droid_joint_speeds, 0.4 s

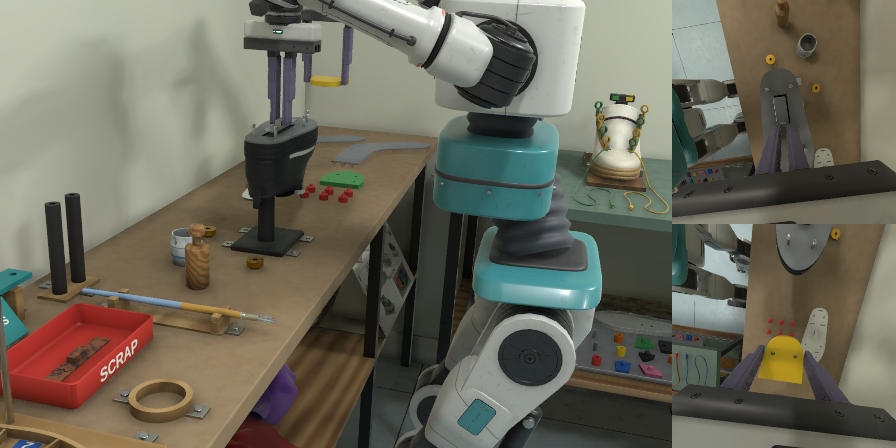R joints 111 55 -89 103 -74 105 -41, 432 -277 263, 0 0 -100, 100 1 0, 72. L joints 112 14 -96 91 111 -89 -15, 430 14 227, 0 0 -100, 100 0 0, 11. Torso joints 345. Base. Camera -19 1282 485, 24 -91 -32, -96 -27 4

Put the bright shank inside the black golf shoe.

[0.00, 0.00, 0.00, 0.00, 0.00, 0.00, 0.00, 0.49, -0.03, 0.03, -0.01, 0.03, -0.03, 0.02, -0.01, 1.00, 0.000, 0.000, 0.000, 0.000]
